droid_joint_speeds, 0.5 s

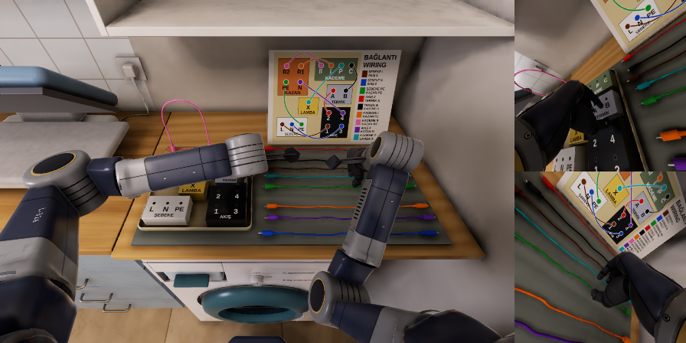R joints -17 33 31 103 -15 -93 -25, 533 -270 957, 0 -17 -99, 100 0 0, 11, tips 15 28 124, 15 66 125, 7 43 74, -10 40 66, -21 39 59. L joints 17 78 -87 96 36 -98 83, 524 51 979, 6 12 -99, -98 -19 -8, 12, tips 15 -28 125, 15 -66 126, 6 -43 74, -10 -41 66, -21 -39 59. Torso joints 596. Base. Head 0 48. Camera 113 0 1455, 67 0 -75, 0 -100 0

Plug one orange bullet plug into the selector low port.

[0.33, -0.19, 0.01, 0.22, -0.03, 0.15, -0.57, 0.88, 0.000, 0.000, 0.000, 0.000, 0.000, 0.000, 0.000, 0.000, 0.000, 0.000, 0.000, 0.000, 0.000, 0.000, 0.000, -0.62, 0.04, -0.13, -0.26, 0.13, -0.30, -0.14, 0.88, 0.000, 0.000, 0.000, 0.000, 0.000, 0.000, 0.000, 0.000, 0.000, 0.000, 0.000, 0.000, 0.000, 0.000, 0.000, -0.001, 0.000, 0.000, 0.000, 0.00, 0.00]
